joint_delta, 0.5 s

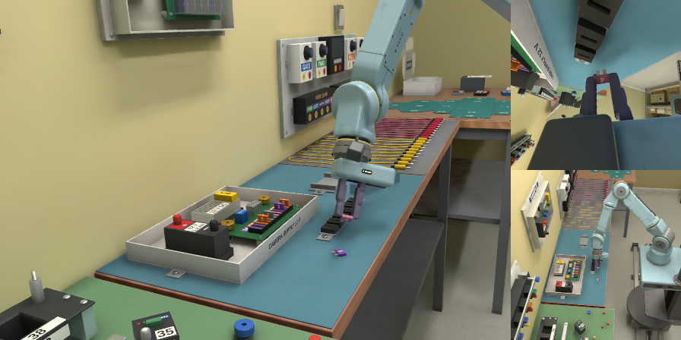R joints 25 45 36 125 12 17 38, 475 108 45, 2 48 -88, -84 -47 -27, 17. Torso joints 517. Base. Camera 230 855 342, 47 -84 -27, -88 -47 -6

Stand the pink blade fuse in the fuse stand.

R608595574447549595482483
